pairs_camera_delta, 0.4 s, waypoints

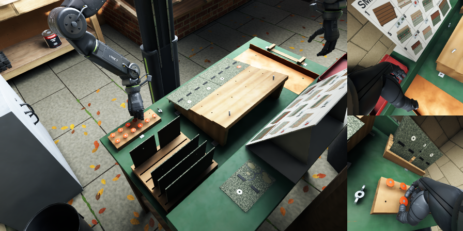R -140 3 1025, 7 65 76, 19 74 -65, 10, tips 14 23 91, 15 54 91, 5 36 62, -8 34 55, -18 33 50. L 586 -284 955, -15 42 90, -34 -87 35, 60, tips 12 -3 105, 18 -75 105, 3 -76 105, -10 -76 102, -23 -76 91. Base. Camera 1625, -8 -64 -76

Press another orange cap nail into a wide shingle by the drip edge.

R: position x=+1 y=-18 z=-19 grip=-10 thumb thumb_x=+0 thumb_y=+4 thumb_z=-1 index index_x=+0 index_y=-4 index_z=-1 middle middle_x=+0 middle_y=+0 middle_z=-4 ring ring_x=+0 ring_y=+0 ring_z=-4 little little_x=+0 little_y=+0 little_z=-3 | L: position x=+0 y=+0 z=+0 grip=-1 thumb thumb_x=+0 thumb_y=-1 thumb_z=+0 index index_x=+0 index_y=+0 index_z=+0 middle middle_x=+0 middle_y=+0 middle_z=+0 ring ring_x=+0 ring_y=+0 ring_z=+0 little little_x=+0 little_y=-1 little_z=+0 | base forward=+0 left=+0 turn_left=+0.0
